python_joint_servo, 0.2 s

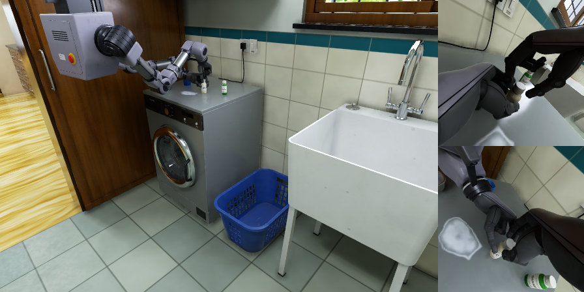R joints 39 -12 84 4 -90 -22, 645 -135 938, 0 0 -100, 88 47 0, 28, tips 15 25 124, 22 68 125, 5 68 125, -11 40 66, -27 38 59. L joints 52 -17 37 56 -63 -5, 646 -133 901, -36 -81 -45, -91 41 0, 23, tips 15 -29 124, 22 -67 125, 5 -68 125, -12 -42 56, -28 -39 52. Torso joints 421. Base. Camera -657 -1254 1384, 69 54 -48, 60 -80 -3
right.servo_j([0.681, -0.214, 1.473, 0.072, -1.565, -0.383])
right.gripper.move(0.028)
right.move_thumb(0.015, 0.025, 0.124)
right.move_index(0.022, 0.068, 0.125)
right.move_middle(0.005, 0.068, 0.125)
right.move_ring(-0.011, 0.040, 0.066)
right.move_little(-0.027, 0.038, 0.059)
left.servo_j([0.901, -0.289, 0.653, 0.973, -1.099, -0.096])
left.gripper.move(0.023)
left.move_thumb(0.015, -0.029, 0.124)
left.move_index(0.022, -0.067, 0.125)
left.move_middle(0.005, -0.068, 0.125)
left.move_ring(-0.012, -0.042, 0.056)
left.move_little(-0.028, -0.039, 0.052)
torso.move(0.421)
base.move(0.000, 0.000, 0.000)

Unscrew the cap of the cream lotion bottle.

right.servo_j([0.685, -0.217, 1.466, 0.069, -1.561, -0.382])
right.gripper.move(0.019)
right.move_thumb(0.015, 0.030, 0.124)
right.move_index(0.022, 0.063, 0.125)
right.move_middle(0.005, 0.065, 0.125)
right.move_ring(-0.011, 0.040, 0.067)
right.move_little(-0.027, 0.038, 0.060)
left.servo_j([0.897, -0.289, 0.656, 0.970, -1.100, -0.094])
left.gripper.move(0.009)
left.move_thumb(0.019, -0.064, 0.108)
left.move_index(0.020, -0.047, 0.118)
left.move_middle(0.005, -0.048, 0.117)
left.move_ring(-0.012, -0.043, 0.055)
left.move_little(-0.028, -0.040, 0.051)
